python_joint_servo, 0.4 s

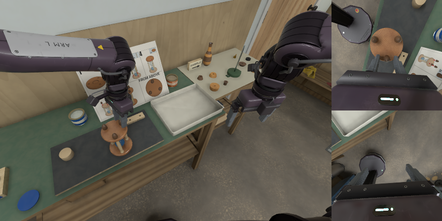R joints -17 130 17 123 -64 29 142, 398 -323 234, 0 0 -100, 0 -100 0, 110. L joints 117 10 -128 84 -71 32 -77, 515 106 164, -10 14 -98, 81 58 0, 40. Torso joints 788. Base. Camera 133 -14 636, 65 -10 -75, -15 -99 0
right.servo_j([-0.295, 2.263, 0.296, 2.144, -1.115, 0.499, 2.471])
right.gripper.move(0.110)
left.servo_j([2.037, 0.173, -2.240, 1.458, -1.233, 0.561, -1.349])
left.gripper.move(0.040)
torso.move(0.788)
base.move(0.000, 0.000, 0.000)

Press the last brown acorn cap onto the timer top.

right.servo_j([-0.293, 2.262, 0.296, 2.146, -1.116, 0.498, 2.472])
left.servo_j([2.092, 0.195, -2.219, 1.495, -1.270, 0.590, -1.355])
